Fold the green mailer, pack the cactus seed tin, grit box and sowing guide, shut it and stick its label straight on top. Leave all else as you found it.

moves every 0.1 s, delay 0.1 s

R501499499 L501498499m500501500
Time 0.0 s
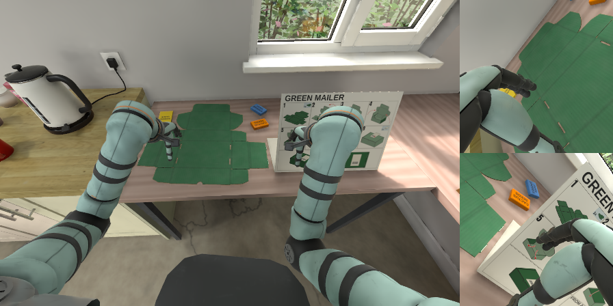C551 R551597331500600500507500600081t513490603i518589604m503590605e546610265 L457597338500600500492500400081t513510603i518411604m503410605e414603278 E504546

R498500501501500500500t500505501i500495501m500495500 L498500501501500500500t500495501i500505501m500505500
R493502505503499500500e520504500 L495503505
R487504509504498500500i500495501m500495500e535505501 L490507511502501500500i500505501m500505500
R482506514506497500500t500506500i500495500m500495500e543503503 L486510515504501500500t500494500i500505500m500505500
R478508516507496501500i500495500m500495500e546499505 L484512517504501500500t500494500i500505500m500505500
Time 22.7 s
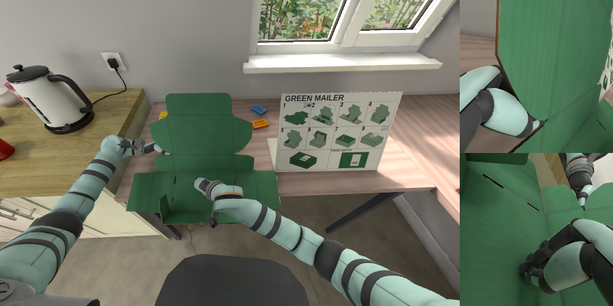C551 R477638321497593538418476552000t510537601i517536603m504541605e563615261 L451620346584536458455501411000t510460601i517464603m504458606e401599272 E504546

L502502466
Rt507522489 L502506469t505483492i498512494m501510495
Rt506522489i499488493 L502507475t504488495i498509495m501509496
Rt506522489 L502504486t504493497i499506497m501507497
Rt506520490i500489494m497489494 L501500502500500501500t503498500i499503499m500505498
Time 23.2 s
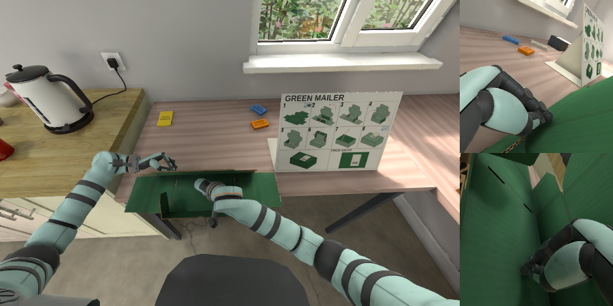C551 R478639321498593538418476552000t510540601i517535603m507543606e563615261 L452621329583536457454501411000t510460602i517464603m504457606e396603255 E504546

Rt505512494i500493497m497492496 L499496517500498502500t503501501i499500500m499505498
Rt504504498i501499500m496495498 L496495527501497503500t502502500i501500500m499504498
Rt504496501i504504502m497498499 L493498531502496505500t503500500i501498501m500502498
R502505501t505497500 L487504530504494509500t503498499i500499500
Rt503497500 L482511525505493512500t503495499i499502499m501504497
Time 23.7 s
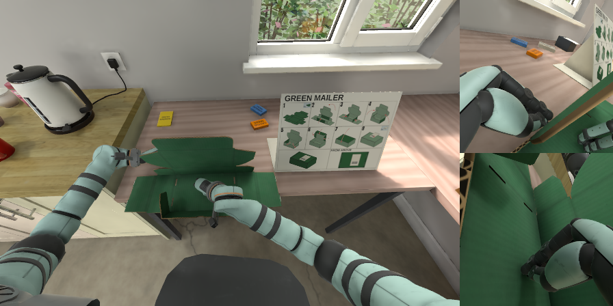C551 R478639322498592538418476552000t509539602i517537604m504544607e563615261 L450621339583540461458500409000t510462602i518463604m503458606e397601263 E504546

L479516519505493513500t503494498i499503498
Ri502504501 L478519514505494514500t504493498i499507497m500507497
L479520512505494514500t503496499i499503499m500505498
L481519511505494513500t503495498i499503499m500505497
Rt502499500m500498499 L485515509504495510500t503496499i499502499m501504498
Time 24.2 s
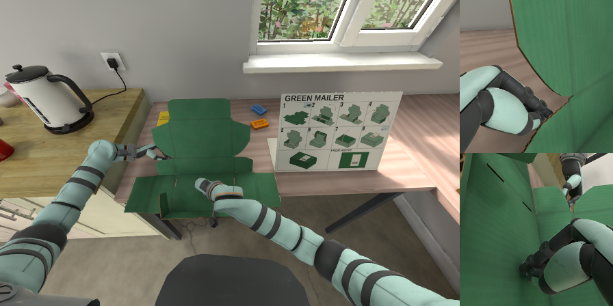C551 R478639322498592538418476552000t510536601i519536603m504543606e563615261 L438631350574562475468499405000t510461602i519463604m503457606e397599266 E504546

Ri502505502 L490510505503497507500m501504497
Lt504494498i499504498m501505497
L500500500
Rt501499500 Lt504492497i499504498m500506497
Lt503496498i500501500m500504498
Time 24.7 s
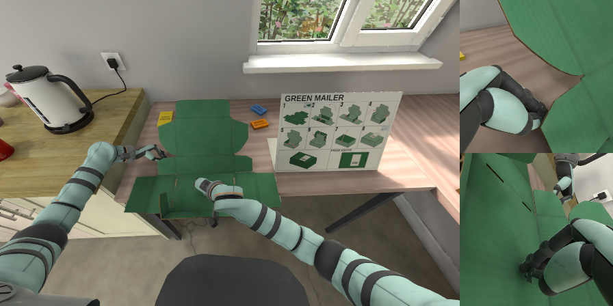C551 R478639322498592538418476552000t510536601i519537604m504543606e563615261 L433637353568570481473501404000t510461603i518464603m504457606e397599267 E504546

Rm500498499 Lt502503500i501496501m500502499
Ri502505502 Lm500501499
Lt502501500i501497501
Rt501499501 L500497498t501501500
L500494493500502500500i502497501
L501491486499505499500
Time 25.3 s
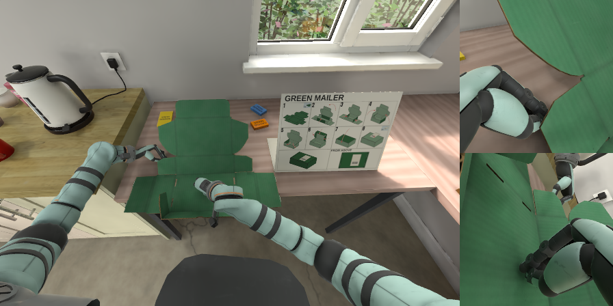C551 R478639322498592538418476552000t510536601i519537604m503542606e563615261 L433636352568570481473501404000t510463602i518463604m503457606e397599266 E504546

Rt501499500 L502487479499508498500
L504483476500510498500
L508483475501512500500
L513484478503513501500t501500500i500499500m500504499
L517487483506513504500t503489496i499505498m501506497
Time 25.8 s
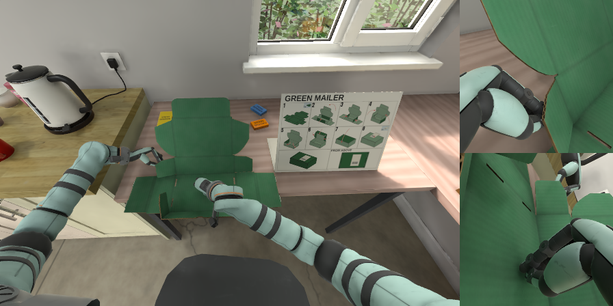C551 R478639322498592538418476552000t510536601i519537604m503542606e563615261 L435630341566570471458501409000t510463602i519463604m503457606e392597261 E504546

L519490488509513506500t505479490i498511494m501509495
Ri503505502 L519493492511512507500t505477488i498511493m502510494
L519495494511511507500
L520497495511511506500i500510494
L521499496512512506500t506483491i499511494m503511495
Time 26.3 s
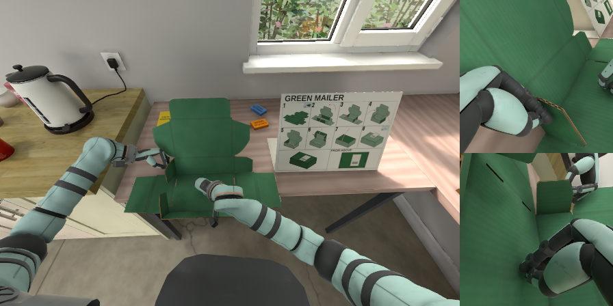C551 R478639322498592538418476552000t510536601i519537604m503542606e563615261 L444626335550581470438509422000t510457600i516468601m501458605e391596261 E504546

Ri502505502 L522501498512512506500t506485492i499507496m503509495
L522504501512511506500t506484491i499508495
L522508505513510506500m501511494
L520511508513509505500t505482490m501511494
L515511508510507503500
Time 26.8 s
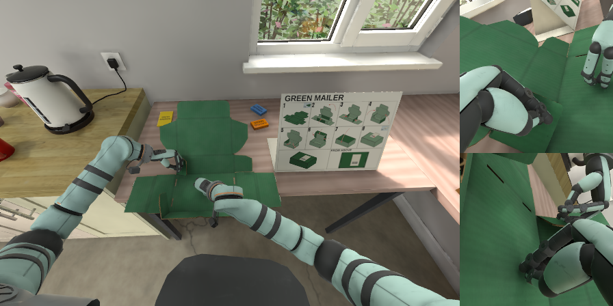C551 R478639322498592538418476552000t510535601i519537604m503542606e563615261 L455629336534592482422517440000t511457600i517468601m504457606e396600264 E504546

L514507506507504502500
Rt502500500 L524499503504502501500t503487493i500506497m501509495
R502505499499501500500 L530495500503501502500t502494497i501502500m501506497
R505498500497502502500 L521495494506501506500t501502500i502498501m502503498e508506499
R510490500495504505500i501504501 L510496490510501509500t501507503i502495502m502501499e502506491
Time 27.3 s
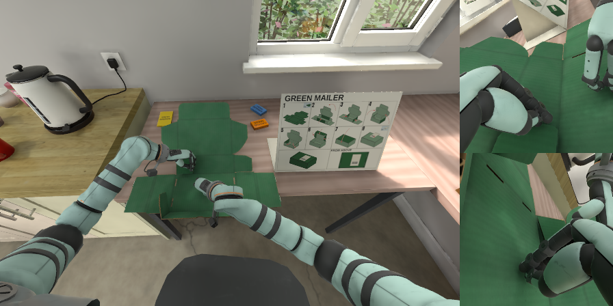C551 R478639321498593537419476553000t510535601i519538604m503542606e563615261 L466631339529595491416521449000t510456600i517465603m501458605e403603268 E504546

R518483499493506510500t501500501e518500499 L506497488512501511500m501502499
R527482496491508512500t501506498i499496498m501496498e530497501 L506498487512501511500t499504502i501497501
R534488495490508513500t502516493i497488495m501493496e533499494 L507499486512501511500
R538493496490509513500t499494502i500503501m501500500e533501485 L509502482511502510500t498504501
R540495495489509513500m499500500e532501481 L514509475508501508500
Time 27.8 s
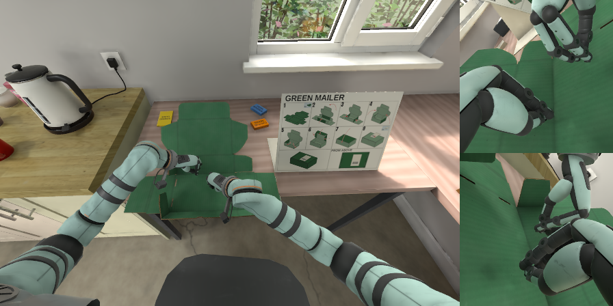C551 R489633320484596525430472566000t511537600i518540605m505541606e574615258 L470631333510599511412514454000t511459601i519463604m503458606e404606262 E504546

R539496495489508513500m499500500 L516514474505500505500i502497501
R539497495490508513500 L510514484503501502500
R539497496490509513500i500499500 L503512494t497504501
R539497496490509513500t501499501i499499500 L500512498m500501499
R539497495490509513500t501500501 L500511498i502497501
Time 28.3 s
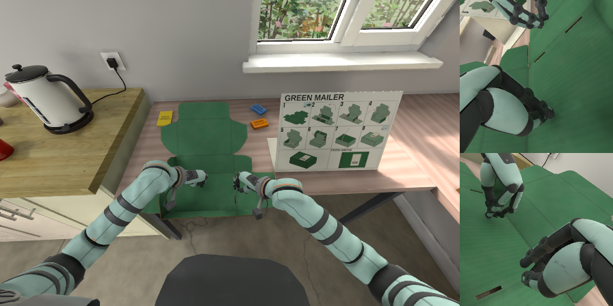C551 R510630318463592510450471582000t510531603i520543606m504542606e591614247 L474637325502598521410511457000t511459601i520463604m503458606e406611253 E504546

R537497494490508512500i499499500
R534499491490508512500t502505498i498494498m500497498
R525503484490509513500t503516494i497488495m500494497 L499505499
R516507477490509513500t504524488i497483491m500491495 Li503495502
R508510470490508513500t503519491i499487493m500494496 Lt496504500
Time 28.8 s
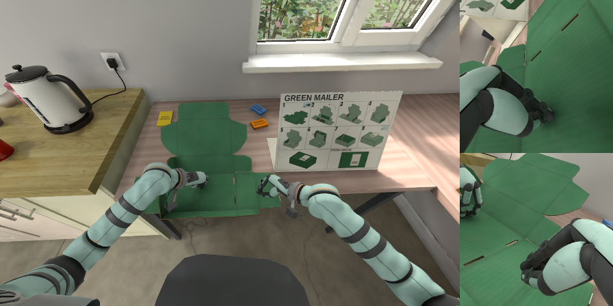C551 R528630312442582501471479593000t512533602i517539604m504540605e605608233 L475639325502598521410511457000t511459601i520464603m503458605e406612253 E504546

R503513465490508513500t503509496i501493496m500497498 Li504495502
R501514464489509513500t502500500i501499500m500500499
R497513465489508512500t501495501i501503501m501501501
R488512467491507511500
R480510473493506510500
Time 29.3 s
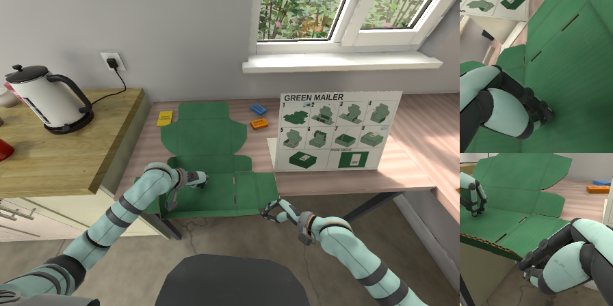C551 R530636296425566497489492599000t512535602i520539604m503540604e605608211 L475639325503598521410511457000t511460600i520464603m503458605e406612253 E504546

R475506485496504505500e471512480
R476502496498501501500i500502501e472513492
R486499500i500502501
Rt501502500i500501500m500499499 Lt495504501i504495502
Rt502513496i499492497m500496497
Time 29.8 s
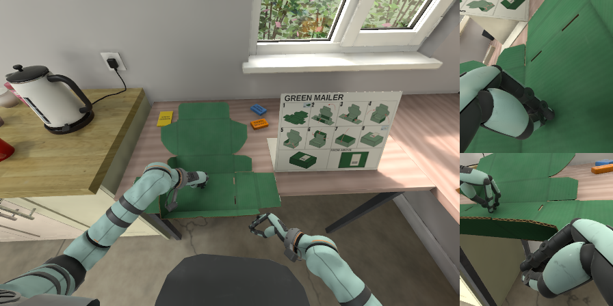C551 R519640287418557497497500600000t511531602i518539605m504541605e593613202 L475639325503598521410512457000t511460600i520464603m503458605e406612253 E504546

Rt504522490i498486492m500493495
Rt503519492i498488494
Rt502508497i498495498m501497499
R499499500t502499500i501501500m501500500
R498499501t502494501i502503501m501501500
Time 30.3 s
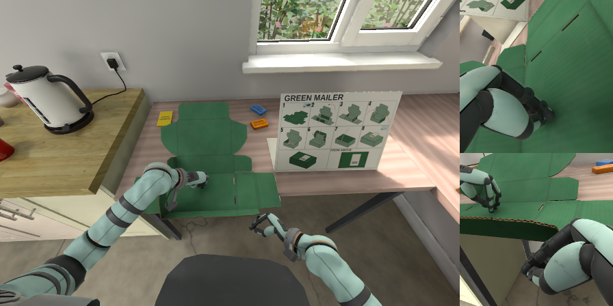C551 R519640287418557497497500600000t509537601i516537604m502540604e593613202 L475639325503598521410511457000t511460600i520464603m503458605e406612253 E504546

Ri501503501m500501500
Ri501503501 Li505494502
Rm500499500 Lm500501500
Lt495504500
R501496503
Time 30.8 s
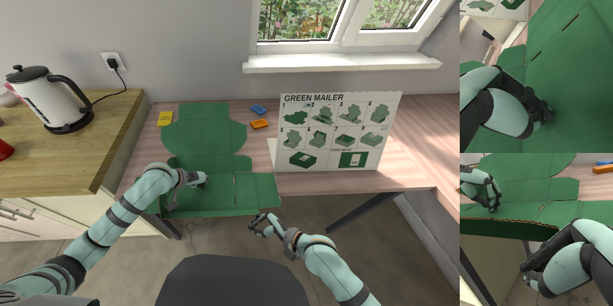C551 R518640288418557497497500600000t510532602i518538604m503541605e593613203 L475639325503598521410511457000t511460600i520464603m503458605e406612253 E504546

R502492509
R503488516499500500500
R504484523
R501483526498497499500 Lt495503501
R495483527498494499500t502500501m501500500
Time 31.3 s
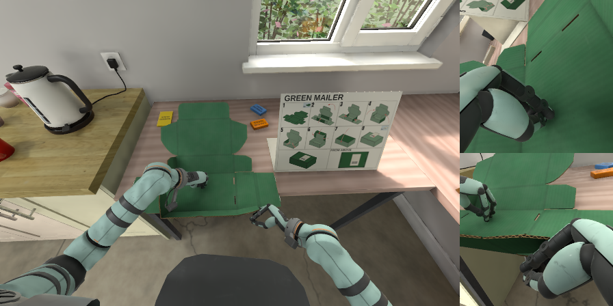C551 R520635294418557497497501600000t510532602i518538604m503541605e594614209 L475639325503598521410511457000t511461600i520464603m503459605e406612253 E504546

R490485525499490498500
R487489521499486496500i500502501
R486491517499484495500
R485493513500483494500t501501500
R483494509501483494500
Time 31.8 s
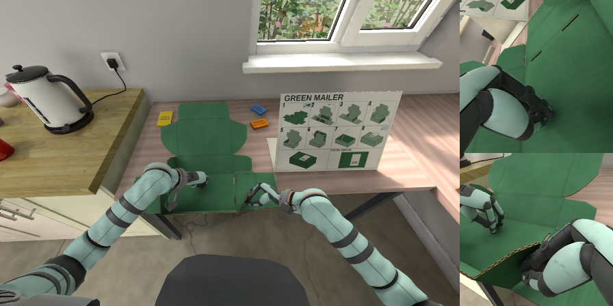C551 R515629306424561478476505597000t510532603i518538604m504541605e599612236 L475639325503598521410511457000t511461600i520464603m502459605e406612253 E504546

R483495507502484494500e494492538
R482497505502484494500e491493534
R482499502502483494500e490492532
R482500500503484494500t502501500i500501500 Li504495502
R482501498504484494500
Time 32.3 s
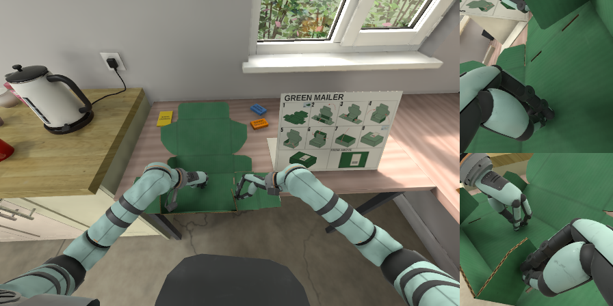C551 R506628309442570458447506584000t510532603i518539604m504541605e596607257 L475639325502598521410511457000t511461600i520464603m502459605e406612253 E504546

R482502496505484494500
R483503494505484495500
R484505492506484495500
R485507489506485495500
R488506489505487496500i500499500
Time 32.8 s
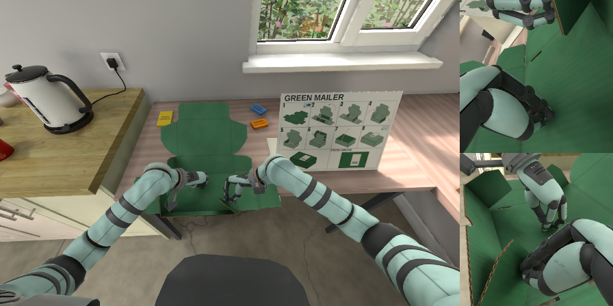C551 R498631306464579451424506565000t511533603i518539604m504541605e589604269 L475639325503598521410511457000t511461600i520464603m502459605e406612253 E504546

R491504491504490497500 Lm501501500
R497497494503497498500
R504487498501504499500 Lm501501499
R511476502500510500500
R517469505500515500500
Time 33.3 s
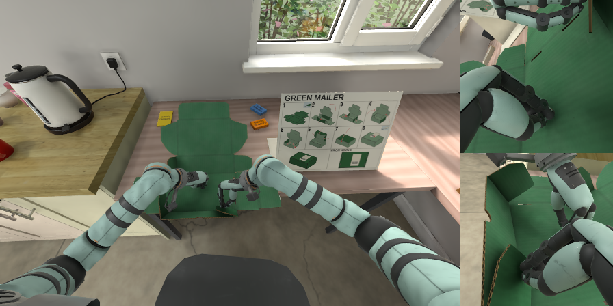C551 R496631303474584452418507556000t511532603i518539605m504541605e587602271 L475639325503598521410511457000t511461600i520464603m503459605e406612253 E504546

R521474512500517500500e519494494
R524485519500517500500
R526494524500517500500i500501500
R528499526500517500500t501501501i501504501m500503500
R527504524500515499500t501495501i501510502m500510500 Lm500501500
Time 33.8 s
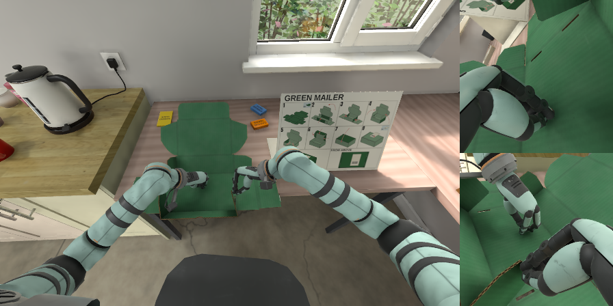C551 R507620311461584463439506579000t511532603i518539605m504541605e597599268 L475639325503598521410511457000t511461600i520464603m503458605e406612253 E504546

R525507520500514499500t501496501i501509502m500506500 Lt495503500
R522508516500513500500t501494501i499510500m500509500
R521509514500512500500t501496501
R520509515501511499500t501495501i499506499m500506501
R519509517501512499500
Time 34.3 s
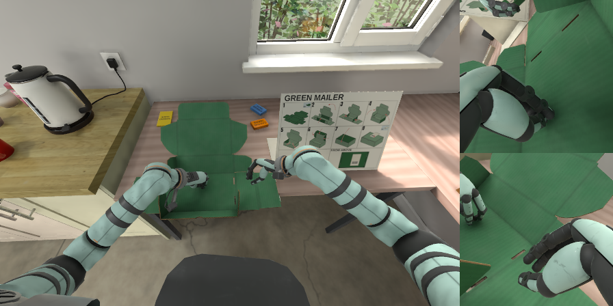C551 R521624323453584474461507592012t512527604i518551606m504552605e603599262 L475639325503598521410511457000t511462600i520464603m503458606e406612253 E504546

R516511521500513500500t500495500i500505500m500505500
R511513525500514500500t500497500m500503500e489509498
R506511524500513499500t500495500i500504500m500504500
R503509519501510499500t500491500i500508500m500509500
R501505511501506500500t500486500i500513500m500513500
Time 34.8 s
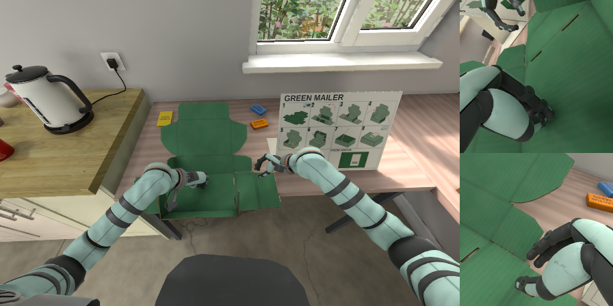C551 R528631335448584485484508598024t513521605i518558605m504558605e600602261 L475639325503598521410511457000t511462600i520464603m503459605e406612253 E504546

R500501504t500483500i500516500m500516500
hold
hold
R499501505 Lm500501499
R497505510500500501500
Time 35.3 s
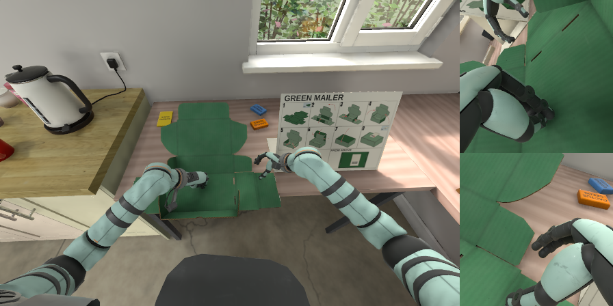C551 R529633338447584489490507599060t513503605i518575606m504575606e598603261 L475639325503598521410511457000t511462600i520464603m503459605e406612253 E504546

R494508513499500504500
R490509514499500508500
R486505508499499512500
R485500500499498514500
R490490490499498512500t500504500i499498500m500499500
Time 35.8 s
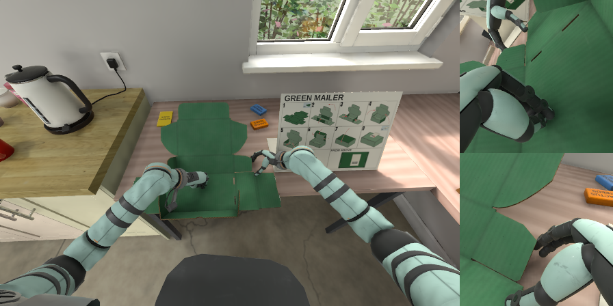C551 R524637344438577487488507599061t513502605i518576605m504576606e594604264 L475639325503598521410511457000t511462600i520464603m503459605e406612253 E504546

R496481482499497507500t500509500i499494500m500497499
R497479479500493503500t501517499i500489500m500494499
R495481480501488501500t501516499i500489500
R493486485503485500500t500496500i501501500m500499501
R492490490504484498500t499492501i501503500m500500501
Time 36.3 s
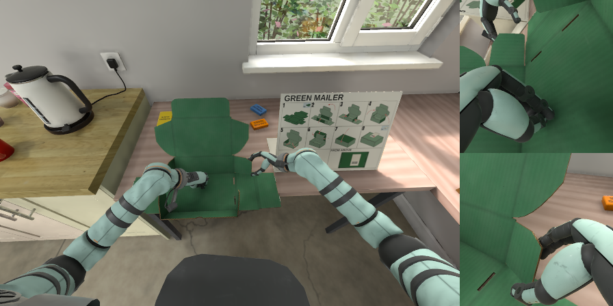C551 R521629336431569479476506597041t513516604i517568606m504571605e598603262 L475639325503598521410511457000t511462600i520464603m503459605e406612253 E504546

R491493494504483497500t499491500
R489494496505483496500t500498500i501500500m500498500
R487495497506484496500
R487497498507484495500t500502500i500498500m500497500
R486498498507485494500t500503500m500499500
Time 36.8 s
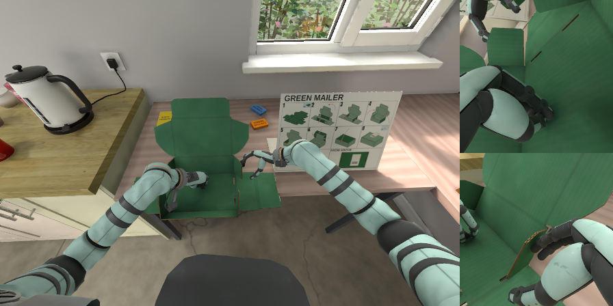C551 R516626332444576466448500585049t513509605i518571606m504570605e596599269 L475639325503598521410511457000t511462600i520464603m503459605e406612253 E504546

R485499499508485494500t500510499i500494499m500497499
R483500500509486494500t501520497i500488499m500493499
R481501501509487494500t501521495i500487498m500492498
R480503502510488493500t502519495i500487498m500490499
R478505504512489493500t499491502i500503501m500500501
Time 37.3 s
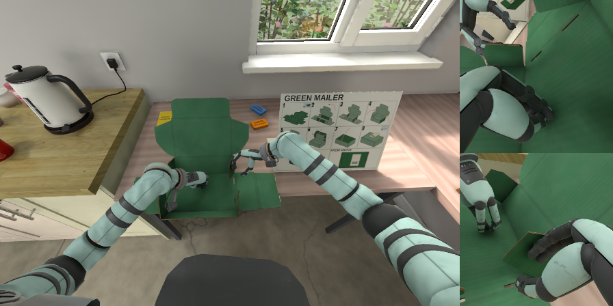C551 R508627332463586466426495567022t513526602i517559604m504562604e589596277 L475639325503598521410511457000t511462600i520464603m503459605e406612253 E504546

R479509507513489493500
R481511509512490494500i500506502m500503502
R485511508510492495500t500495501m500502501
R490507507508493497500i500499500m500500501 Li503496502
R497491504507491498500
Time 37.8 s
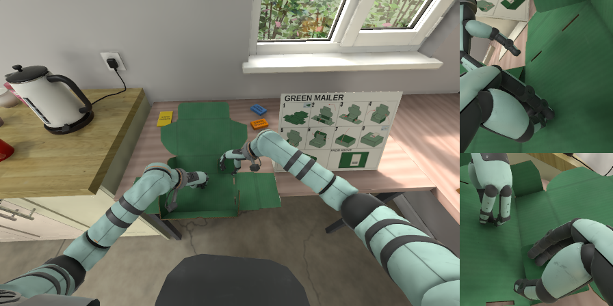C551 R499632337479596480414492550030t512519604i517561606m504561605e579595283 L475639325503598521410511457000t511462600i520464603m503459605e406612252 E504546

R503474502506489498500t500501500
R505467501506488498500
R505467501506487498500i500499500m500499500e503485511
R505467501505487498500t500501500e501484511
R506468501505487497500t500497500i500503500m500502499
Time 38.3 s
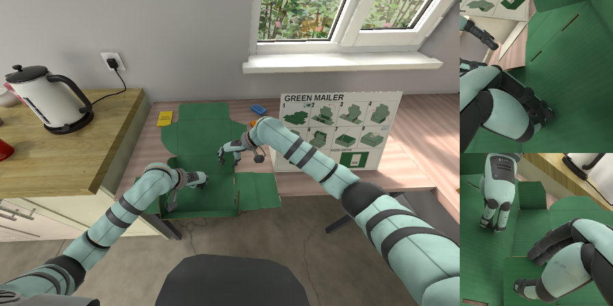C551 R500621339486598488405490529028t513519604i517560605m504560606e579589288 L475639325503598521410511457000t510462600i520464603m503459605e406612252 E504546

R508480502506488496500t500495500i500505500m500505499
R510493503506488495500
R511498504506489494500
R511499504506490494500
R507499502503494496500
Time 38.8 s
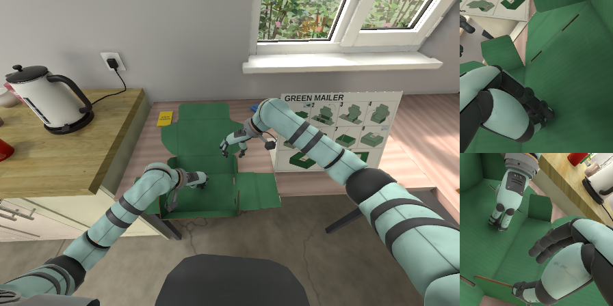C551 R505612341496600497400496506037t513515604i517564605m504564605e580582292 L475639325503598521410511457000t510462600i520464603m503459605e406612252 E504546

hold
hold
hold
R500511498t500504500i500496500m500496500
R501522496
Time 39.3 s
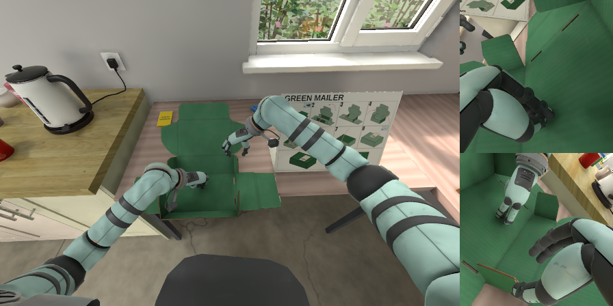C551 R507613341500600500400500501037t513515604i517564605m504564605e580581293 L475639325503598521410511457000t510462600i520464603m503459605e406612252 E504546

R501526497t500502500i500499500m500501500
R501524499t500506499i500497499m500499500
R500515499t500501500i500499500m500498500
Rt500503500i500497500m500498500
Rt500507499i500494499m500497500
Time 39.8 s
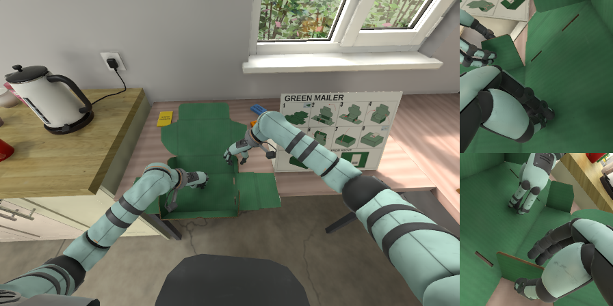C551 R507625340500600500400500501028t513520604i517560605m504561605e579587289 L475639325503598521410511457000t510462600i520464603m503459605e406612252 E504546

Rt500502500i500497500m500496500
Rt500503500i500496500m500496500
Rt500502501i500497501m500496501
Ri500496500m500496500
Rt500503500i500495500m500495500
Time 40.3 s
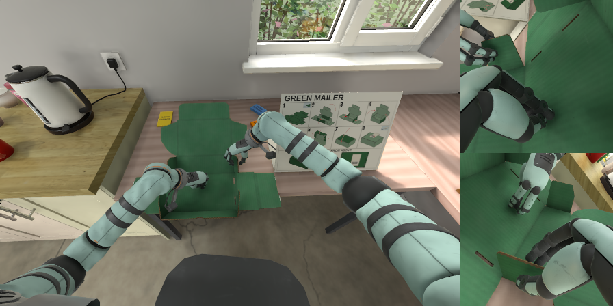C551 R507625340500600500400500501018t513525604i517554605m504556606e579587289 L475639325503598521410511457000t510462600i520464603m503459605e406612252 E504546

Rt500505500i500495500m500494500
Rt500505500i500495500m500495500
Rt500504500i500495500m500495500
Rt500505500i500494500m500494500
Rt500505500i500494500m500495500
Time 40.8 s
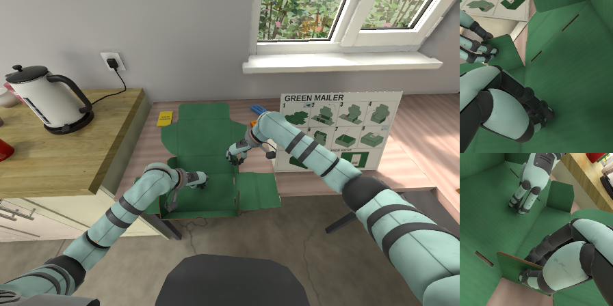C551 R507625340500600500400500501004t513530605i517547606m504548606e579587289 L475639325503598521410511457000t510462600i520464603m503459605e406612252 E504546

R499499498501499500500t500505500m500495500
R496499491503494500500t500505498i500496498m500498498 Lt496503500
R492500484506490500500t501510495i500494497m500497497
R490503482507489500500t502515493i499493496m500497497
R489505482507490501500i499494497
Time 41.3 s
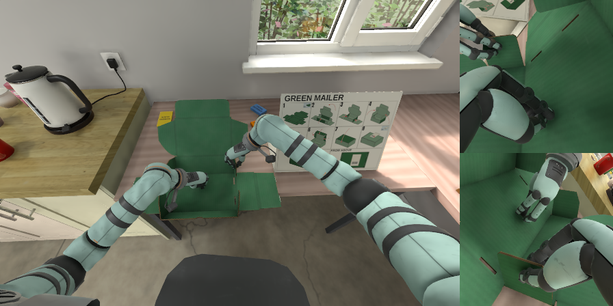C551 R505625336499600506400500490000t513531605i518542605m504543604e579588288 L475639324503598521410511457000t510463600i520464603m503459605e406612252 E504546

R489507483507490501500t501515495i499494497
R489509485506490501500i500494497
R491514489504492501500i500493497 Li503496502
R494518495502494501500
R498522500500495501500
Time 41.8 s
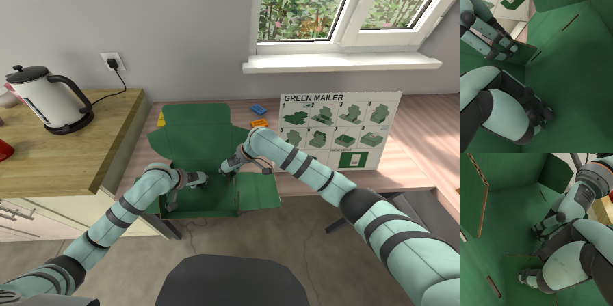C551 R500630330496598517403501474001t515529605i518544606m504542603e578593285 L475639325502598521410511457000t509463600i520464603m503458605e406612253 E504546

R502524505498497500500i499490495
R504522508498498500500 L499502501i502497501
R504521507 L499499502
R503518509 L498498505
R501516511 L498499509
